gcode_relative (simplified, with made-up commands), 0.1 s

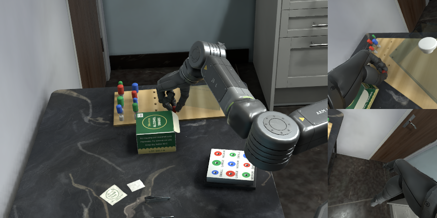R 565 -148 236, 0 0 -100, 100 0 0, 96, tips 15 -12 123, 21 106 124, 4 106 125, -13 107 122, -28 104 102. L 626 294 35, 5 0 -100, -99 10 -5, 3, tips 15 -38 124, 24 -54 126, 6 -56 125, -10 -40 63, -20 -39 57. Camera 63 1330 796, 42 -73 -55, -88 -47 -5

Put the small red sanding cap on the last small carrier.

T1 G91 G1 X0.0 Y-0.1 Z0.0
T2 G91 G1 X11.9 Y1.6 Z11.1 A-0.1 B-0.1 C1.5 S0.0
T2 M100 (little) -0.5 0.3 -1.5
